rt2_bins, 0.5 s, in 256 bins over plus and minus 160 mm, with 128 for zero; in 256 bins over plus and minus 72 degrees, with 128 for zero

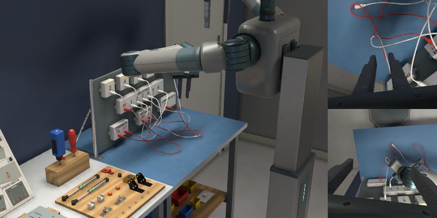R 342 -107 1467, 1 0 -100, 18 98 0, 128. L 481 -46 1096, 19 -20 -96, 72 69 0, 26. Base. Camera -656 1761 1909, 53 -76 -38, -82 -57 -1

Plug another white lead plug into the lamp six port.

0 128 128 128 128 128 128 0 101 135 105 134 132 74 202 128 128 128
